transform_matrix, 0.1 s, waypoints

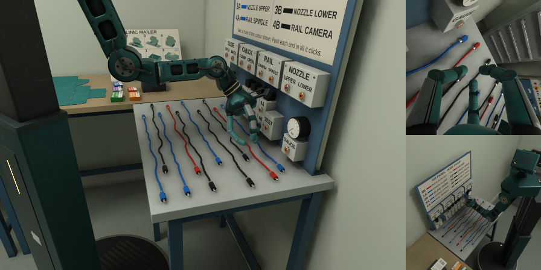R 306 -409 70, -44 -59 -67, -90 29 34, 26, tips 0 -22 153, 18 11 152, -18 11 153. Base. Camera -360 -697 444, 73 50 -46, 57 -82 2
matrix: 0.005 -0.897 -0.443 0.306 -0.751 0.289 -0.594 -0.409 0.660 0.335 -0.672 0.070; gripper: 0.026; thumb: 0.000 -0.022 0.153; index: 0.018 0.011 0.152; middle: -0.018 0.011 0.153
base: 0.000 0.000 0.000

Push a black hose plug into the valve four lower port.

matrix: 0.016 -0.866 -0.499 0.317 -0.746 0.322 -0.583 -0.411 0.666 0.382 -0.641 0.050; gripper: 0.027; index: 0.019 0.011 0.153; middle: -0.019 0.011 0.153
